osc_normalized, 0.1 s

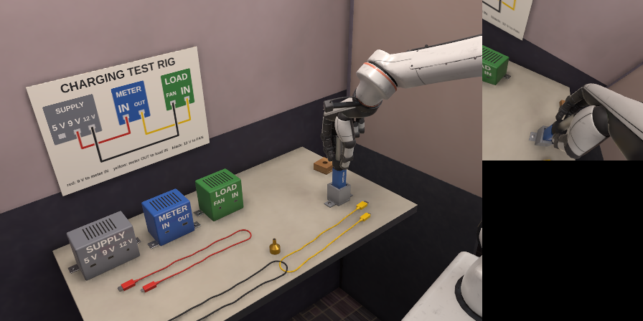R 498 -51 135, 0 1 -100, 88 -47 -1, 29, tips 20 41 176, 33 90 177, 8 92 177, -14 61 80, -31 59 72. Camera -73 775 689, 66 -57 -48, -68 -73 -8

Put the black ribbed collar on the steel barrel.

[0.001, -0.006, 0.000, -0.010, -0.009, -0.215, 0.79, 0.000, 0.000, 0.000, 0.000, 0.000, 0.000, 0.000, 0.000, 0.000, 0.000, 0.000, 0.000, 0.000, 0.000, 0.000]
